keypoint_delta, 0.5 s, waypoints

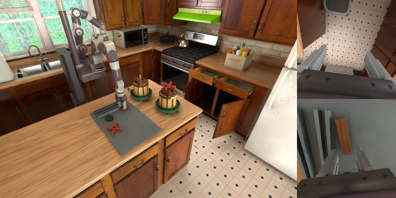R -249 806 1070, 0 100 0, 79 0 -61, 44. L -499 505 1780, 1 100 0, -60 1 80, 94. Base. Camera 1777, -2 57 82, 100 3 0

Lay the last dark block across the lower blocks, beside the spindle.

R501524501499500500498501499 L500500500 B500500500
